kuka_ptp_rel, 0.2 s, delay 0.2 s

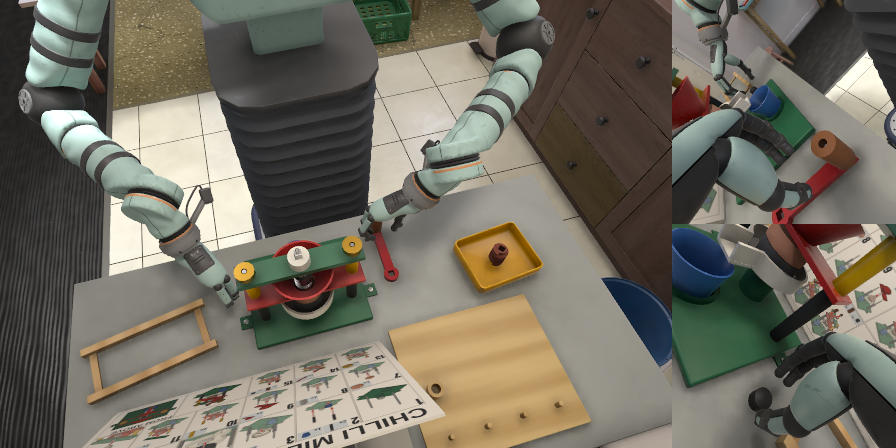R joints 8 41 -29 108 47 -63 30, 406 -221 36, 0 -1 -100, 90 43 -1, 36, tips 12 15 104, 18 64 105, 4 63 105. L joints 32 37 -48 98 91 -72 -26, 381 84 62, 0 0 -100, 0 100 0, 32, tips 13 -17 105, 18 -62 105, 3 -62 105. Torso joints 314. Base. Camera 754 -84 734, -51 11 -85, 25 97 -3

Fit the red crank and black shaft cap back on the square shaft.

R: PTP_REL {A1 -0.49, A2 -1.07, A3 -0.34, A4 -2.08, A5 -1.81, A6 2.85, A7 -1.15}
R: GRIP(28.3)
R: SET_thumb({thumb_x 1.4, thumb_y 7.4, thumb_z -0.7})
R: SET_index({index_x 0.0, index_y -4.1, index_z -1.0})
R: SET_middle({middle_x 0.0, middle_y -2.1, middle_z -1.0})
L: PTP_REL {A1 -0.41, A2 -1.10, A3 -0.34, A4 -2.47, A5 -0.12, A6 0.81, A7 -2.74}
L: GRIP(23.9)
L: SET_thumb({thumb_x 0.7, thumb_y -7.4, thumb_z -1.0})
L: SET_index({index_x -0.1, index_y 3.3, index_z -0.3})
L: SET_middle({middle_x 0.0, middle_y 2.4, middle_z -0.1})
